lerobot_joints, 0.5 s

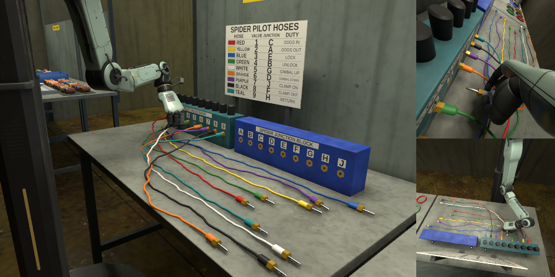R joints -43 7 88 -25 -107 126, 442 214 57, 9 18 -98, 7 -98 -17, 4, tips 22 40 128, 25 70 130, 8 54 76, -14 51 68. Torso joints 813. Base. Camera 62 -1089 415, 36 89 -29, 93 -38 0
{"j1.pos": -43.0, "j2.pos": 6.9, "j3.pos": 88.1, "j4.pos": -25.2, "j5.pos": -107.4, "j6.pos": 126.2, "grip.pos": 3, "thumb_x.pos": 22.1, "thumb_y.pos": 39.7, "thumb_z.pos": 128.4, "index_x.pos": 24.6, "index_y.pos": 70.3, "index_z.pos": 130.4, "middle_x.pos": 8.0, "middle_y.pos": 54.4, "middle_z.pos": 75.9, "ring_x.pos": -14.3, "ring_y.pos": 51.5, "ring_z.pos": 67.6, "t1.pos": 813.3, "forward.pos": 0.0, "left.pos": 0.0, "turn_left.pos": 0.0}

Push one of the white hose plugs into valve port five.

{"j1.pos": -41.1, "j2.pos": 11.3, "j3.pos": 81.8, "j4.pos": -25.4, "j5.pos": -105.1, "j6.pos": 126.2, "grip.pos": 0, "thumb_x.pos": 25.1, "thumb_y.pos": 48.7, "thumb_z.pos": 124.4, "index_x.pos": 26.0, "index_y.pos": 61.5, "index_z.pos": 126.3, "middle_x.pos": 8.0, "middle_y.pos": 53.6, "middle_z.pos": 76.5, "ring_x.pos": -14.3, "ring_y.pos": 51.5, "ring_z.pos": 67.5, "t1.pos": 813.3, "forward.pos": 0.0, "left.pos": 0.0, "turn_left.pos": 0.0}
